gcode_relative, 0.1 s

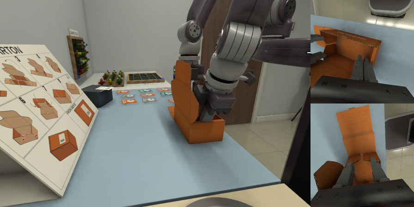R 435 -84 71, 0 8 -100, -100 3 0, 45. L 441 51 56, 5 -40 -92, 3 92 -40, 6. Base. Camera 640 441 258, -16 -93 -34, -99 17 -2

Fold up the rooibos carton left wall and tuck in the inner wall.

T1 G91 G1 X0.0 Y0.0 Z0.0 A0.0 B0.0 C0.0 S43.9
T2 G91 G1 X-0.2 Y2.1 Z0.0 A3.7 B0.1 C0.2 S8.0
